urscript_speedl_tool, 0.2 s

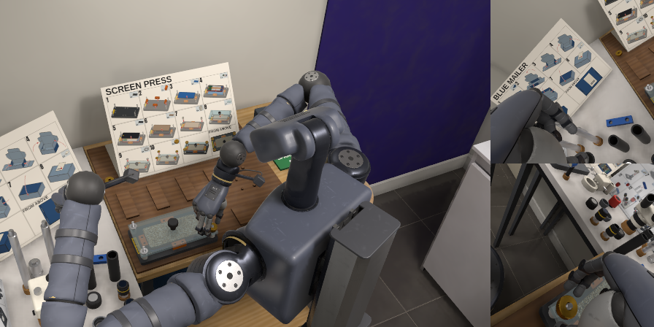R -2 1243 1057, 0 100 0, -56 0 -83, 38, tips 15 20 124, 24 73 125, 6 73 125, -10 41 61, -22 40 55. L -286 990 846, 0 100 0, 54 0 -84, 14, tips 15 -27 124, 15 -67 125, 6 -43 74, -10 -40 66, -21 -39 60. Base. Camera 1311, 5 68 73, 100 -7 0

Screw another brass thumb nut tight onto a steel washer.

speedl(in_tool([0.000, 0.000, -0.003, 0.00, 0.00, 0.00]), a=5) # right
rq_move(152) # right
set_thumb([0.000, 0.000, 0.000]) # right
set_index([0.000, 0.000, 0.000]) # right
set_middle([0.000, 0.000, 0.000]) # right
set_ring([0.000, 0.003, 0.007]) # right
set_little([-0.001, -0.001, 0.006]) # right
speedl(in_tool([0.000, 0.000, 0.000, 0.00, 0.00, 0.00]), a=5) # left
rq_move(219) # left
set_thumb([0.000, 0.000, 0.000]) # left
set_index([0.000, 0.000, 0.000]) # left
set_middle([0.000, 0.000, 0.000]) # left
set_ring([0.000, 0.000, 0.000]) # left
set_little([0.000, 0.000, 0.000]) # left
set_base([0.000, 0.000, 0.00])
